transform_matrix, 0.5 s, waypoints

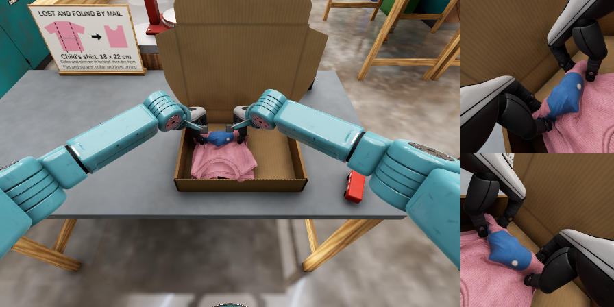R 626 -23 31, -1 13 -99, 98 21 2, 11, tips 14 27 125, 22 52 126, 1 53 127. L 624 87 31, 0 -14 -99, -98 20 -3, 10, tips 17 -26 125, 21 -50 126, 5 -51 126. Base. Head 0 52. Camera 143 0 556, 62 0 -79, 0 -100 0
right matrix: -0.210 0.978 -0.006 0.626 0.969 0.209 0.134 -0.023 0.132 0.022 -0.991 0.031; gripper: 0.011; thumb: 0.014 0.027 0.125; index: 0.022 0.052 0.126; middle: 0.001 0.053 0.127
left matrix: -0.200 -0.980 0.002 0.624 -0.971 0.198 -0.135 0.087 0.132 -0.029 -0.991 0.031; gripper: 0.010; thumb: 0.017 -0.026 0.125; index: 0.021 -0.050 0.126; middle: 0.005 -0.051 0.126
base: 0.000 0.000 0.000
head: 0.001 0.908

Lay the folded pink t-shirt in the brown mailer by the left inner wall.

right matrix: -0.210 0.978 -0.003 0.630 0.969 0.209 0.134 -0.024 0.132 0.025 -0.991 0.032; gripper: 0.063; thumb: 0.015 0.005 0.124; index: 0.021 0.083 0.125; middle: 0.004 0.083 0.125
left matrix: -0.201 -0.980 0.003 0.628 -0.971 0.199 -0.135 0.087 0.132 -0.030 -0.991 0.032; gripper: 0.058; thumb: 0.015 -0.011 0.124; index: 0.021 -0.083 0.125; middle: 0.004 -0.083 0.125
